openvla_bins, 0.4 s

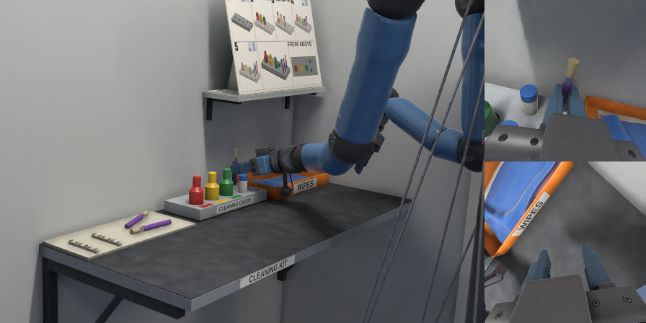R 309 13 2033, -37 82 44, 91 22 36, 50. L -14 20 2000, -83 14 54, 52 -15 84, 12. Base. Camera 517, 5 -98 -21

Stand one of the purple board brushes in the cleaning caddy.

128 128 128 128 128 128 135 128 134 129 128 128 128 0 128 128 128
